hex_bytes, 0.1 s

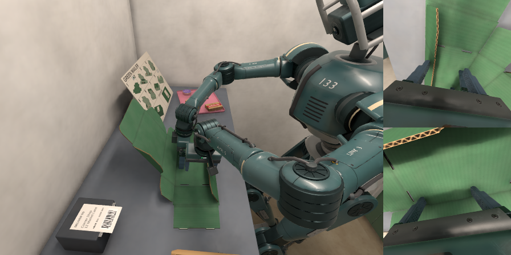R -31 599 636, -8 100 1, 1 1 -100, 110. L 39 546 518, -7 97 25, -100 -7 -2, 80. Base. Camera 615, 1 58 81, 100 -2 0

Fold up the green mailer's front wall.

80080080080080080000080E82B835800800800461800800800
